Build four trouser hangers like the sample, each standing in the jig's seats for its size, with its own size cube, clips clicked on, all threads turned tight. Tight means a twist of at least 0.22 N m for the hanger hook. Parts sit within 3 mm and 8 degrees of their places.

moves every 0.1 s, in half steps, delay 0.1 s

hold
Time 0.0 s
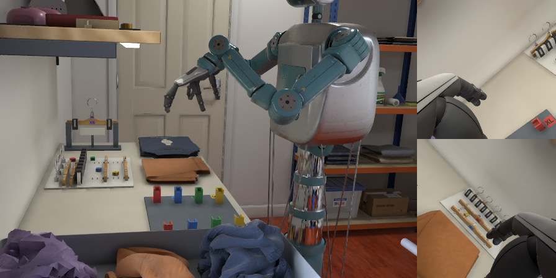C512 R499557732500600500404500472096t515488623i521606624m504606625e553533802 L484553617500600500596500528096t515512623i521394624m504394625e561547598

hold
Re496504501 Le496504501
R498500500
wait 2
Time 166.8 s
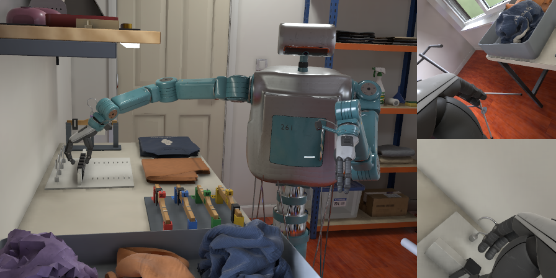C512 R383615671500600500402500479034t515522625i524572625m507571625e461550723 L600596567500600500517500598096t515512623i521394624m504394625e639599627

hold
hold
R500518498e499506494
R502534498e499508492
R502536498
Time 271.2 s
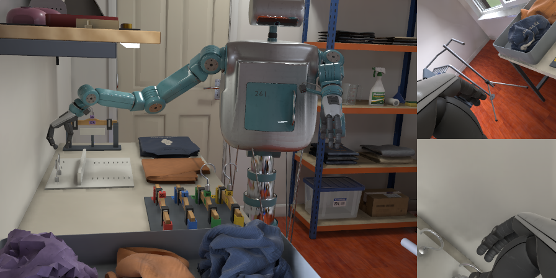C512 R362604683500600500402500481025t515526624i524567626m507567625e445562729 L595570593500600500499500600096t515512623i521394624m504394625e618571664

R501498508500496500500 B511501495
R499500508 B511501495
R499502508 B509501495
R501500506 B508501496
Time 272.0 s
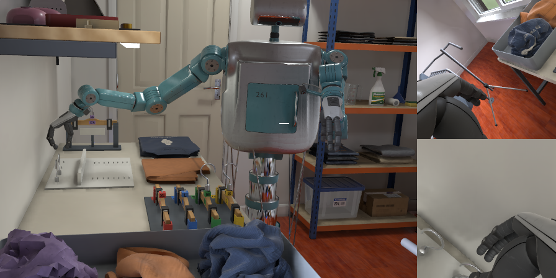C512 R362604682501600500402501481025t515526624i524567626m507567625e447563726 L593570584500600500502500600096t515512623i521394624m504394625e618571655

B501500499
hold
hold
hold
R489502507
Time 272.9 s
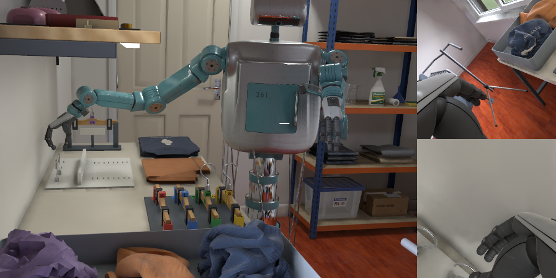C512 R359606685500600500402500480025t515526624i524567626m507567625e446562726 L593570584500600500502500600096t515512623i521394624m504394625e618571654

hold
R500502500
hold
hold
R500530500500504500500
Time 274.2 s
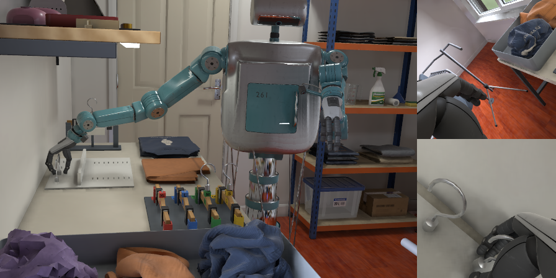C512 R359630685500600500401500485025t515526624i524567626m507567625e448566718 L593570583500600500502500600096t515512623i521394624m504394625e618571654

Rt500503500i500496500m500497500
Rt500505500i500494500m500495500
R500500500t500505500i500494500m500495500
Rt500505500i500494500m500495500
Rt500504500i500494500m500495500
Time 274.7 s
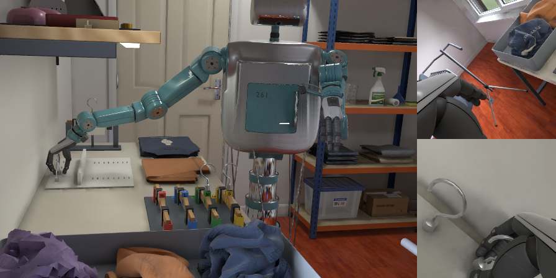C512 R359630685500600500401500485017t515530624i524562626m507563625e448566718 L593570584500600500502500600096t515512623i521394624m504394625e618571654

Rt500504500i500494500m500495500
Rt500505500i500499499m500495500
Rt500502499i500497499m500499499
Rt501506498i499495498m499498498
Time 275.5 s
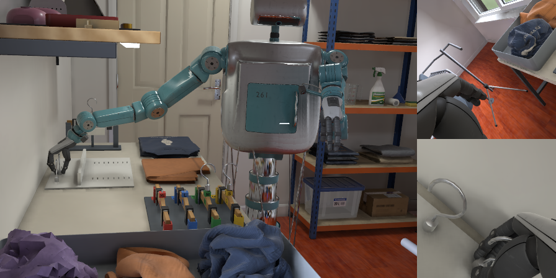C512 R359630685500600500401500485009t515534624i524558626m506558625e448566718 L593570583500600500502500600096t515512623i521394624m504394625e618571654

R512412480
R522408465500498500500
R530430454500488500500t501507498m500498499
R538458451500476500500i499495498m500497499
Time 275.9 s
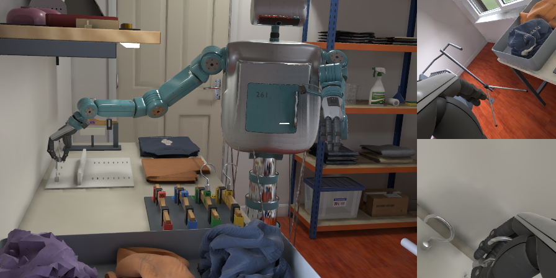C512 R361616682500600500401500484009t515534624i524558626m506558625e448565723 L593570584500600500502500600096t515512623i521394624m504394625e618571654

R547480442500468498500
R558488430500464498500
R564492419500462500500
R572494412500464500500
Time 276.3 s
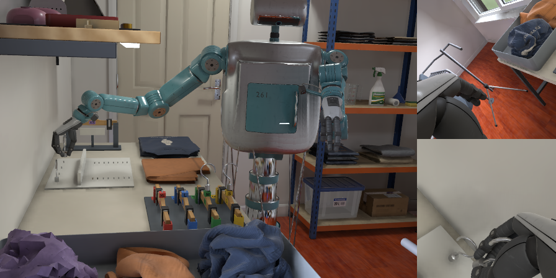C512 R371608669500600500407500464008t515534624i524557625m506558625e449566724 L593570584500600500502500600096t515512623i521394624m504394625e618571654

R575496410498466500500e501504490
R575496410498466500500
R578494414500468500500
R580494413500468500500
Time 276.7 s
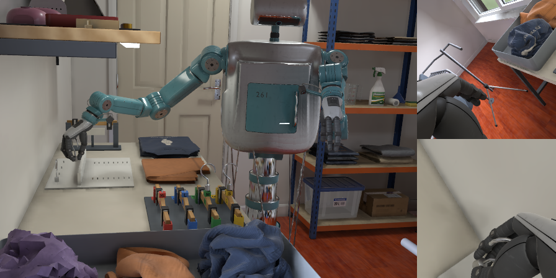C512 R386607650499600500419499442008t515534624i524557625m506558625e450568722 L593570584500600500502500600096t515512623i521394624m504394625e618571654

R580494415498470498500
R582496419498470498500
R585496421500470500500
R587494422500470500500
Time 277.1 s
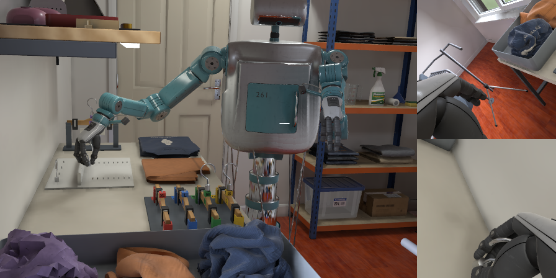C512 R403606633499600500433499425008t515534624i524557625m506558625e450569716 L593570584500600500502500600096t515512623i521394624m504394625e618571654

R589494424498472500500
R592496428498472498500
R594496432500472498500
R594496434500472500500
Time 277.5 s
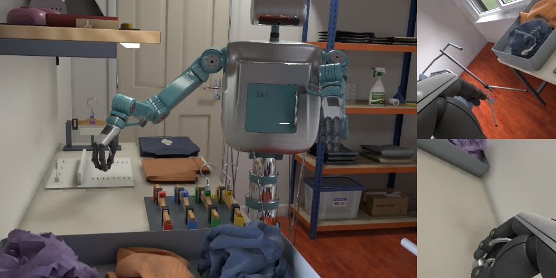C512 R421605617499600499450499413008t515534624i524557625m506558625e451570708 L593570584500600500502500600096t515512623i521394624m504394625e618571654

R597496437500472500500
R599494439498470500500
R602494443498470500500
R604496446500470500500
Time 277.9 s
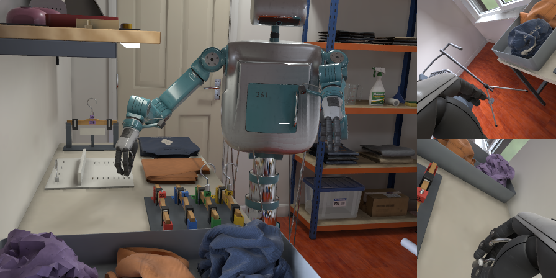C512 R442604603498600499469499405008t515534624i524557625m506558625e453571697 L593570584500600500502500600096t515512623i521394624m504394625e618571654

R605496450500470498500
R605496454500470498500
R600496461500468500500
R593496468498466500500
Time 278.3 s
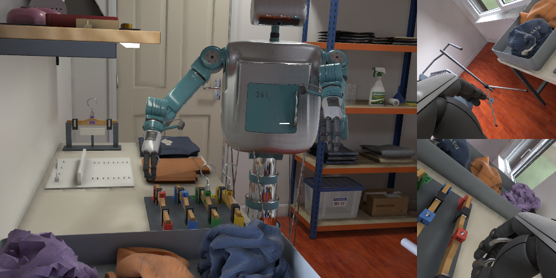C512 R463603592499600499491499400008t515534624i524557625m506558625e459573687 L593570583500600500502500600096t515512623i521394624m504394625e618571654

R584498477498468500500
R572502483500474498500
R560512482500484498500
R548522480
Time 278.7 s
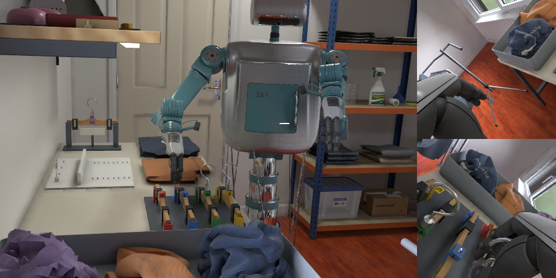C512 R481603587498600498513498401008t515534624i524557625m506558625e464573680 L593570584500600500502500600096t515512623i521394624m504394625e618571654

R529518486
hold
hold
R500500500
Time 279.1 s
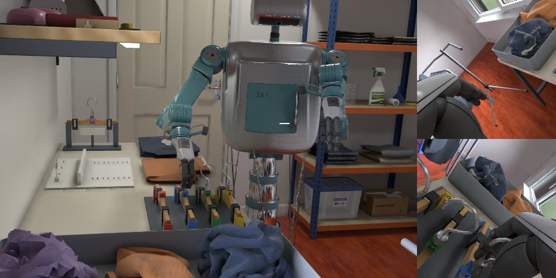C512 R488606584499600498515498401008t515534624i524557625m506558625e468575677 L593570584500600500502500600096t515512623i521394624m504394625e618571654

hold
R500502498502508502500
R498504498506522503500
R500506500507526505500
R500506500
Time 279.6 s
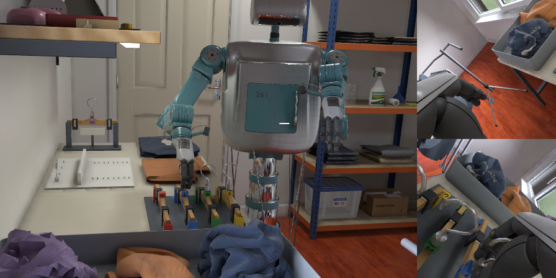C512 R488606584498600499511499401008t515534624i524557625m506558625e469575676 L593570584500600500502500600096t515512623i521394624m504394625e618571654

R500506500
R500508500
hold
R500504500
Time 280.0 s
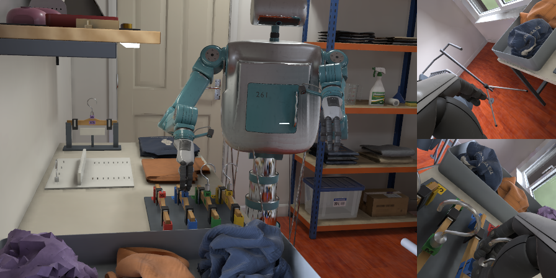C512 R488608584496600502502502400008t515534624i524557625m506558625e471576675 L593570584500600500502500600096t515512623i521394624m504394625e618571654

Rt501508498i498495499m500499500
hold
Rt500506498i499496499
Rt501504499i500497499m500499500
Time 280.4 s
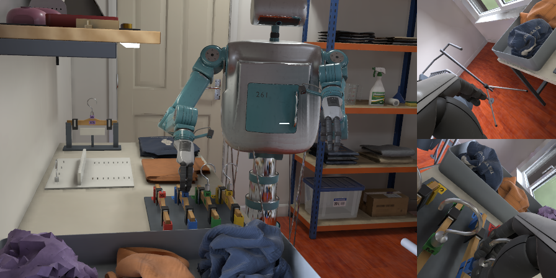C512 R488608584496600501502502400008t515534624i524557626m506558625e471576676 L593570584500600500502500600096t515512623i521394624m504394625e618571654

Rt500501500i500499500
Rt501500500i500501500m500501500
Rt500499500i500502500
Rt500498500i500502500m500503500
Rt500498500i500503500m500503500
Rt500495500i500507500m500506500
Rt500492500i500510500m500509500
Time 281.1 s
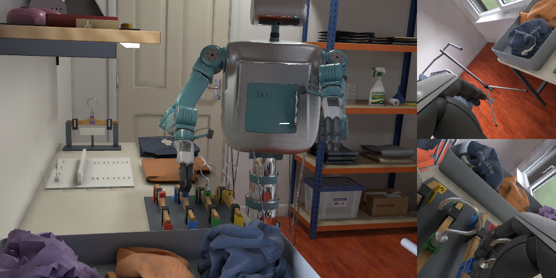C512 R488608584496600502502502400013t515532625i524560626m506560625e471576676 L593570584500600500502500600096t515512623i521394624m504394625e618571654

Rt500494500
Ri500505499
hold
Rt501499500
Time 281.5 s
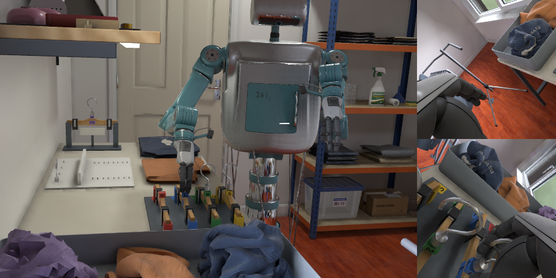C512 R488608584496600502502502400029t514525624i524569626m506569625e471576676 L593570584500600500502500600096t515512623i521394624m504394625e618571654

R500494500
R500466500
R500434500t500502500i500498500m500498500
R500406500t500503500i500500501m500499500
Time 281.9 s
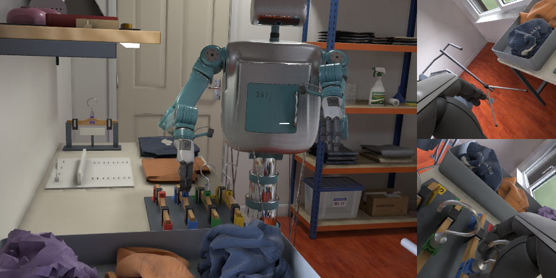C512 R488606584496600502502502400030t515524624i524570625m506569625e470575675 L593570584500600500502500600096t515512623i521394624m504394625e618571654

R494396501500502500500t500507499i499498500m500497499
R467414508500506500500t500501500i500501500m501500500
R438446518500512500500t500504499i500498499m500498499
R412478523500522498500t500498500i500498500m500500501
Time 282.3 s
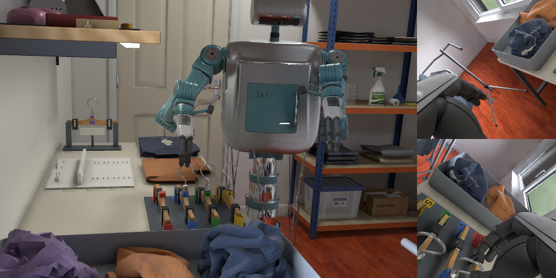C512 R485586585496600501500501400024t515529624i524568625m506567625e467570670 L593570583500600500502500600096t515512623i521394624m504394625e618571654

R402500524500532498500
R397512529500534500500
R394516536500532500500
R392516540500530500500
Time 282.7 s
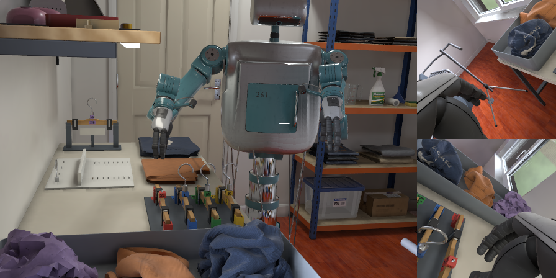C512 R466585590498600501481501402024t515528624i524567625m506567626e460569677 L593570584500600500502500600096t515512623i521394624m504394625e618571654

R393518544500530500500
R395518548500530500500
R395516550500528500500
R398516553500528502500
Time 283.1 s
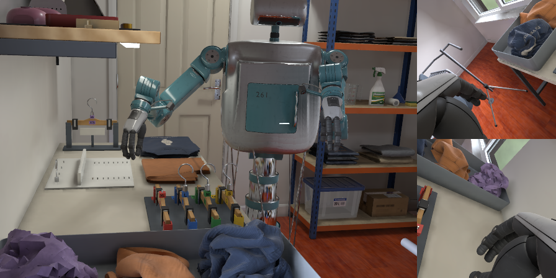C512 R443588599499600502460501408024t515527624i524567625m506567626e453568688 L593570584500600500502500600096t515512623i521394624m504394625e618571654

R400516557500528502500
R401516559500528500500
R403516561498528500500
R405518564498530500500
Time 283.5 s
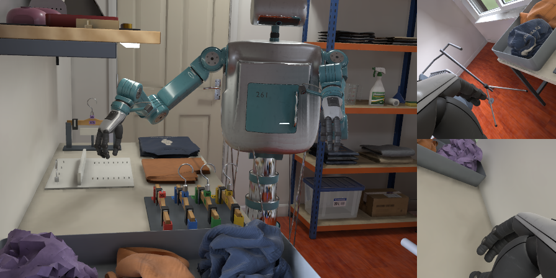C512 R422591611499600502442501418024t515527624i524567625m506567626e450567697 L593570584500600500502500600096t515512623i521394624m504394625e618571654

R406518568500530502500
R408516570500530500500
R410516572500530500500
R413518574500530500500
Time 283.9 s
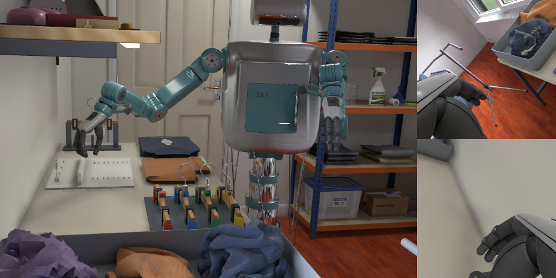C512 R403595625500600501426500432024t515527624i524567625m506567626e448567705 L593570584500600500502500600096t515512623i521394624m504394625e618571654

R415518575500530502500
R415518577500532502500
R417520579500534500500
R423520576500534500500
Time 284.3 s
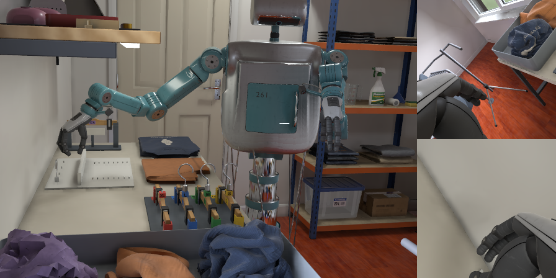C512 R387598639500600500415500448024t515527624i524567625m506567626e448567710 L593570584500600500502500600096t515512623i521394624m504394625e618571654

R432518569500536500500
R445516559500534500500
R456516550500528502500
R461524543500516502500
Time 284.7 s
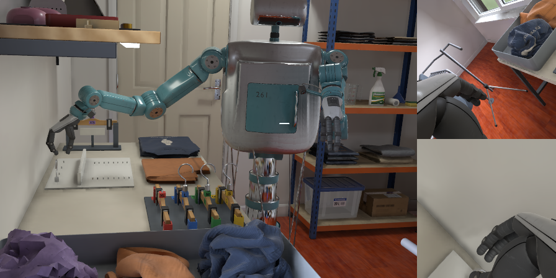C512 R372602654501600500404501471024t515527624i524567625m506567626e446565711 L593570584500600500502500600096t515512623i521394624m504394625e618571654

R464532535
R476524519
hold
R500500500
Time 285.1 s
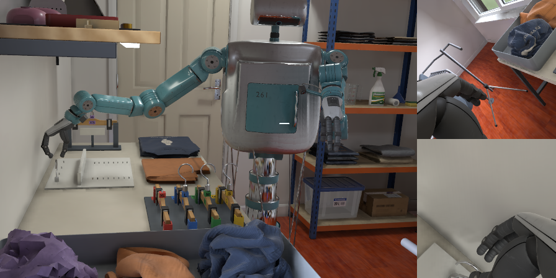C512 R364608663501600500402501480024t515527624i524567625m506567626e446564711 L593570584500600500502500600096t515512623i521394624m504394625e618571654

hold
hold
R502530500502504500500
R502560500502510500500
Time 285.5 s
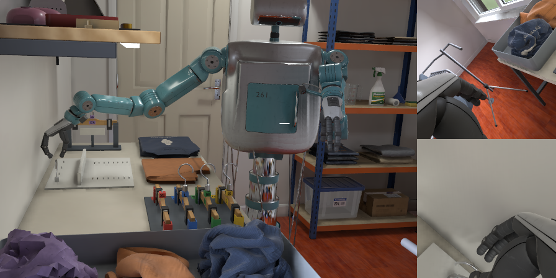C512 R363608663500600500402500480024t515527624i524567625m506567626e446564711 L593570584500600500502500600096t515512623i521394624m504394625e618571654

R502580500
R500580500
R500572502
R500556500
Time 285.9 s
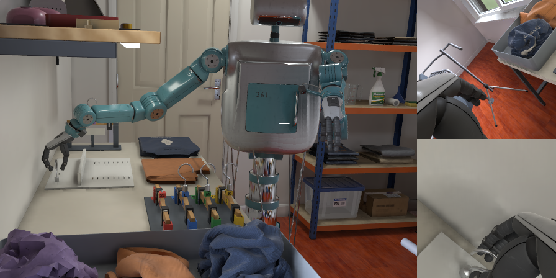C512 R364620663501600501401501484024t515527624i524567625m506567626e448567707 L593570583500600500502500600096t515512623i521394624m504394625e618571654

R500534500
hold
hold
Rt500501500i500498500m500496499
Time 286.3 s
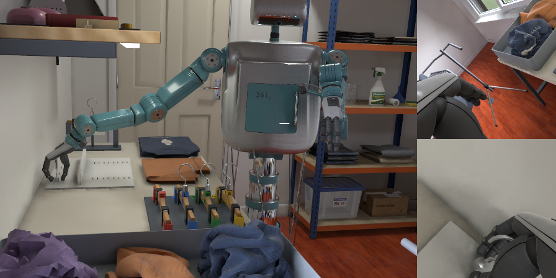C512 R364630663500600500401501484024t515527624i524567625m506567626e448567704 L593570583500600500502500600096t515512623i521394624m504394625e618571654

Rt500504500i500496500m500494499
Ri500496500m500495500
Ri500495500m500496500
Rt500503500i500495500m500496500
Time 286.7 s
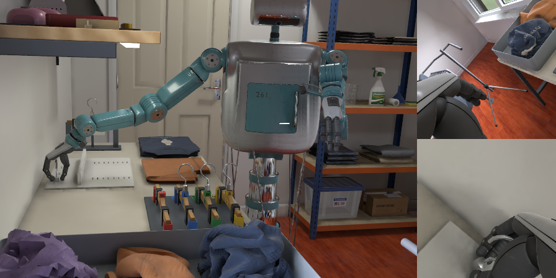C512 R364630663500600500401500484018t515530624i524563625m506562625e448567704 L593570584500600500502500600096t515512623i521394624m504394625e618571654

Rt500503500i500495500m500495500
Rt500503500i500495500m500495500
Rt500503500i500500499m500495500
R502500500t500501500i500498500m500499500
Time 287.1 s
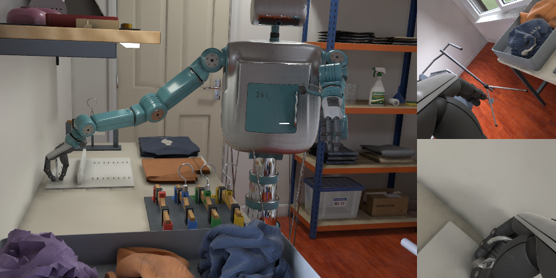C512 R363630663500600500401500484010t515533624i524559626m506558626e448567705 L593570584500600500502500600096t515512623i521394624m504394625e618571654

Rt500504499i499497499m500498499
R502496500i499496499m500498498
R502470498
R505438491t500504498
R517418474t500504499
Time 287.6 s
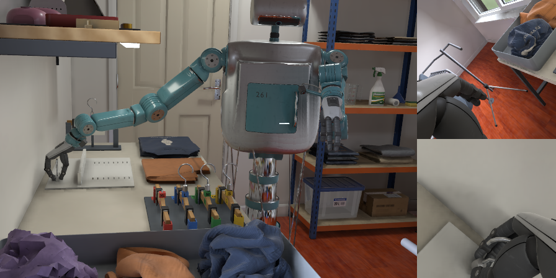C512 R364628663500600501401501484009t515533624i524558625m506557625e448567706 L593570583500600500502500600096t515512623i521394624m504394625e618571654

R529418458500498500500
R535440455500486500500t501505499
R535466457500472500500t501506498
R542484452500464500500t501507498i500497499m500497499
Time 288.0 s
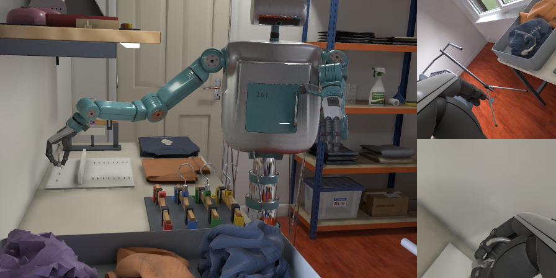C512 R369612656500600500402500481009t515533624i524558625m506557625e448567708 L593570583500600500502500600096t515512623i521394624m504394625e618571654

R551490441500460500500
R563492427500460500500i499496499
R572490418498462500500
R578490418498462500500
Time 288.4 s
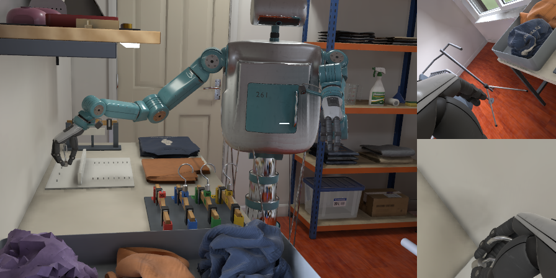C512 R379610644499600501411500455009t515534624i524558625m506557625e450569708 L593570584500600500502500600096t515512623i521394624m504394625e618571654

R580492417500462500500
R583492421500462500500
R583492423500462500500
R585492425498464498500
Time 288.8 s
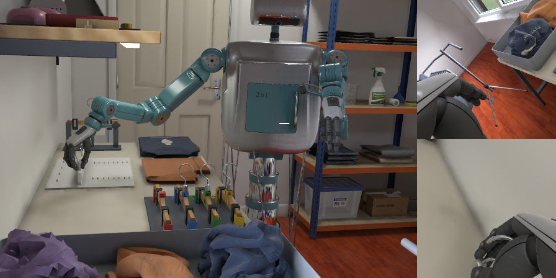C512 R394608629498600500424499435009t515534624i524558625m506557625e451570704 L593570584500600500502500600096t515512623i521394624m504394625e618571654

R587492426498464498500
R590492430500464500500
R590492432500464500500
R594492434500464500500
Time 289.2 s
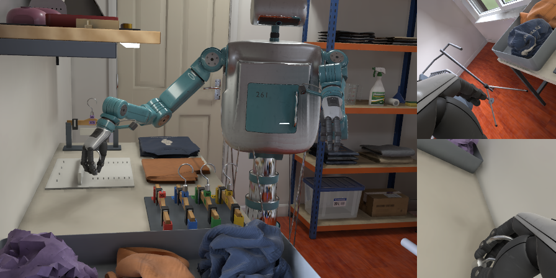C512 R414606611498600500447499416009t515534624i524558625m506557625e453571698 L593570584500600500502500600096t515512623i521394624m504394625e618571654

R595492438498464500500
R597492441498466500500
R598492443500466498500
R600492445500464500500
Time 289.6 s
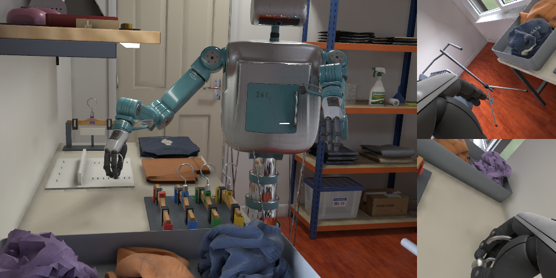C512 R434605598498600499470498405009t515534624i524558625m506557625e456572690 L593570584500600500502500600096t515512623i521394624m504394625e618571654

R600492449500462500500
R590494460500462500500
R575496472500462498500
R566498480498468498500
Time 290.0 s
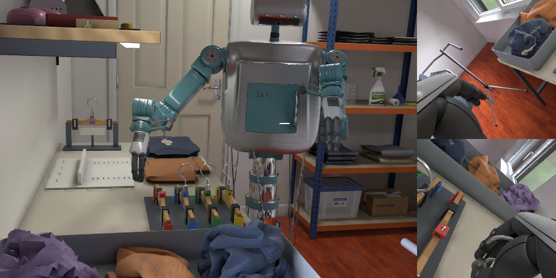C512 R454603587498600499496499400009t515534624i524558625m506557625e460572681 L593570583500600500502500600096t515512623i521394624m504394625e618571654

R562500480498474500500
R556510477500486500500
R545518476
R526516485
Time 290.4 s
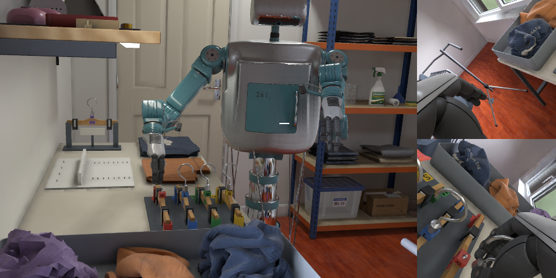C512 R467604583498600498515498401009t515534624i524558625m506557625e463572677 L593570584500600500502500600096t515512623i521394624m504394625e618571654

R509506495
R500502500
hold
hold
R498500500500504498500
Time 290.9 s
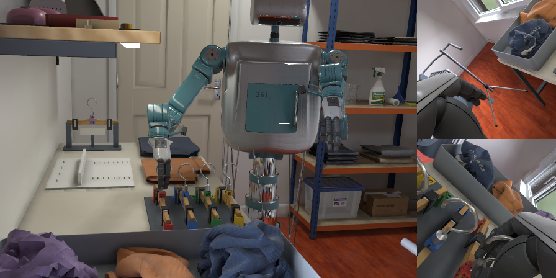C512 R470606581498600498515498401009t515534624i524558625m506557625e466572675 L593570584500600500502500600096t515512623i521394624m504394625e618571654

R496502501501512496500
R498506500503514496500
R500508500
R500506498
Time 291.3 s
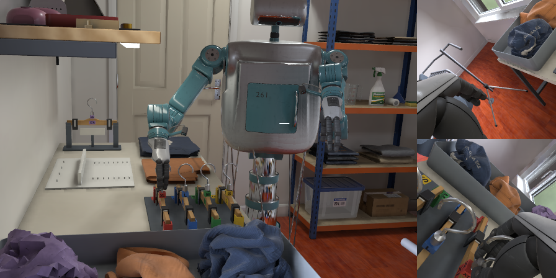C512 R470606581500600499508499400009t515534624i524558625m506557625e467573675 L593570584500600500502500600096t515512623i521394624m504394625e618571654

R500508500
R500506500
R500504500500502500500
hold
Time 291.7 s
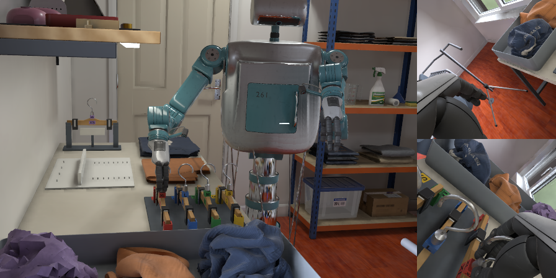C512 R470608581501600499507499400009t515534624i524558625m506557625e467573675 L593570584500600500502500600096t515512623i521394624m504394625e618571654

hold
Rt501505499i500497499m500498499
Rt500502500i500499500m500499500
Rt500499500i500501500m500501500
Rt500499500i500502500m500502500
Rt500498500i500502500m500502500
Rt500497500i500503500m500503500
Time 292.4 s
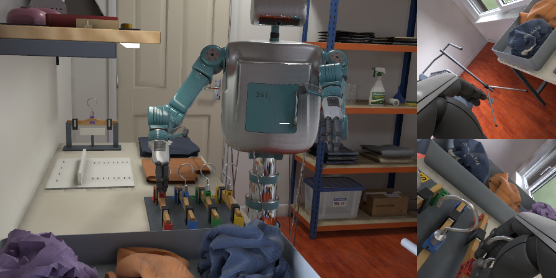C512 R470608580501600499507499400010t515533624i524559626m506557625e467573675 L593570584500600500502500600096t515512623i521394624m504394625e618571654

Rt500494500i500507500m500507500
Rt500493500i500509500m500510500
Rt500495500
hold
